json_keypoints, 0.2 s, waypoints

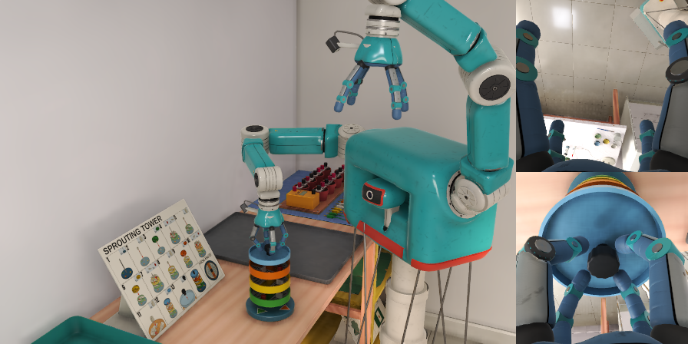R 395 -148 210, 0 -1 -100, -98 20 0, 38, tips 0 -25 123, 26 0 123, 0 26 123, -26 0 123. L 394 335 715, 9 0 -100, 0 -100 0, 126, tips 0 73 123, 73 0 123, 0 -73 123, -73 0 123. Base. Camera 974 1163 916, -37 -88 -31, -92 39 -2
{"right": {"points": [395.0, -146.9, 329.8, 422.9, -153.8, 209.8, 366.4, -142.4, 209.9], "thumb": [0.0, -25.3, 122.7], "index": [25.5, 0.0, 123.2], "middle": [0.0, 25.7, 123.2], "ring": [-25.8, 0.0, 123.0]}, "left": {"points": [383.0, 335.1, 834.7, 394.1, 262.0, 715.2, 394.1, 408.1, 715.1], "thumb": [0.0, 72.7, 123.1], "index": [72.8, 0.0, 123.1], "middle": [0.0, -72.8, 123.1], "ring": [-72.8, 0.0, 123.1]}, "base": [0.0, 0.0, 0.000]}

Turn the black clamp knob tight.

{"right": {"points": [394.2, -147.5, 330.5, 422.3, -141.3, 210.5, 366.3, -156.3, 210.6], "thumb": [0.0, -25.4, 122.6], "index": [25.7, 0.0, 123.2], "middle": [0.0, 25.6, 123.3], "ring": [-26.3, 0.0, 123.3]}, "left": {"points": [382.9, 335.0, 834.7, 394.0, 261.9, 715.2, 394.0, 408.0, 715.2]}, "base": [0.2, 0.0, 0.000]}
